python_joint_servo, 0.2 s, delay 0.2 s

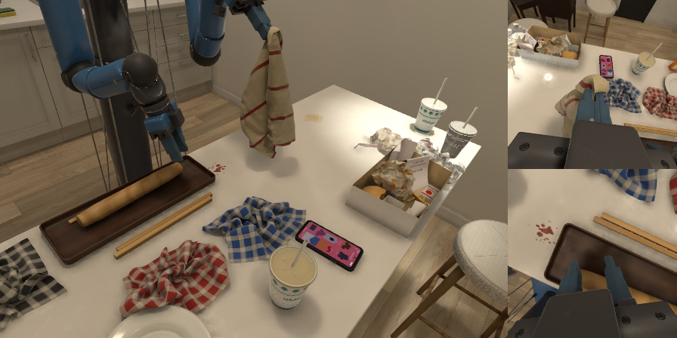R joints -3 -2 119 11 -100 -28, 467 -156 1043, 28 20 -94, 57 -82 0, 34. L joints -27 20 141 -22 -110 9, 523 80 1323, 79 -1 -62, -1 -100 0, 3. Torso joints 838. Base. Camera 1045 -562 1560, -49 61 -63, 73 68 9
right.servo_j([-0.051, -0.032, 2.085, 0.187, -1.747, -0.493])
right.gripper.move(0.034)
left.servo_j([-0.463, 0.348, 2.455, -0.377, -1.923, 0.158])
left.gripper.move(0.003)
torso.move(0.838)
base.move(0.000, 0.000, 0.000)

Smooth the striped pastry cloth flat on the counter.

right.servo_j([-0.076, -0.029, 2.082, 0.175, -1.745, -0.467])
left.servo_j([-0.352, 0.256, 2.422, -0.260, -1.890, 0.161])
left.gripper.move(0.000)
